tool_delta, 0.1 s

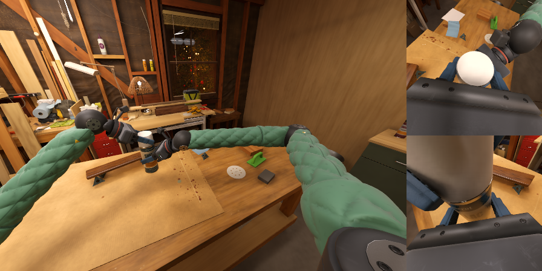R -266 403 527, -87 49 9, 10 0 99, 65. L -249 307 534, 63 59 50, 62 0 -78, 63. Camera 1532, 0 48 88, 100 0 0

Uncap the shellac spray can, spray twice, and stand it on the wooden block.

R498500500500500500490 L517500487500501500490
